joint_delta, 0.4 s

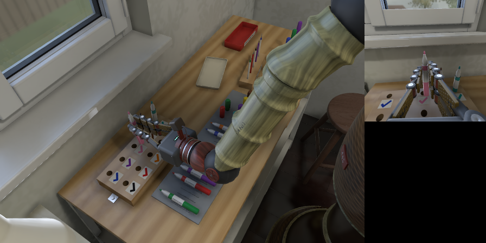R joints -14 29 89 41 -137 65 -15, 738 6 142, 90 -40 -17, -41 -91 1, 14. Torso joints 349. Camera 463 476 755, 19 -63 -76, -97 -23 -6

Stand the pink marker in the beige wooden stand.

R513642426466426605538486 T502
